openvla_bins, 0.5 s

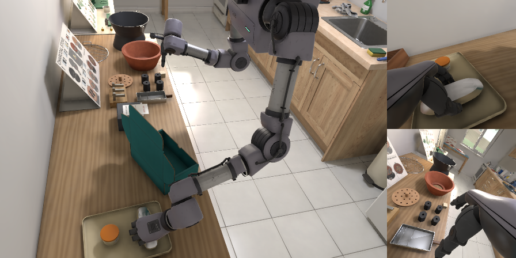R -143 -338 1420, -21 73 65, -3 -67 74, 96, tips 15 -12 123, 26 105 124, 5 106 125, -16 106 122, -40 102 103. L -158 327 999, -20 42 89, 94 -17 29, 47, tips 15 -15 125, 23 -77 126, 5 -77 125, -13 -77 121, -34 -75 109. Base. Camera 1748, 8 -74 -67

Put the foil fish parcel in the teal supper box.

128 128 128 128 128 128 255 128 128 128 128 128 128 128 128 128 128 128 128 128 128 128 131 102 105 128 128 128 84 128 128 128 128 128 128 128 128 128 128 128 128 128 128 128 128 128 128
